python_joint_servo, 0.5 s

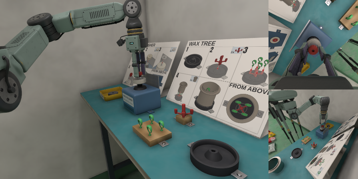R joints -53 117 84 96 63 93 -161, 721 6 166, 0 0 -100, -90 -44 0, 36. Torso joints 593. Camera 267 -550 305, 58 76 -29, 77 -62 -10
arm.servo_j([-0.932, 2.040, 1.464, 1.674, 1.092, 1.621, -2.807])
arm.gripper.move(0.036)
torso.move(0.593)

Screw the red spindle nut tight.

arm.servo_j([-0.932, 2.049, 1.471, 1.672, 1.085, 1.617, -2.859])
arm.gripper.move(0.000)
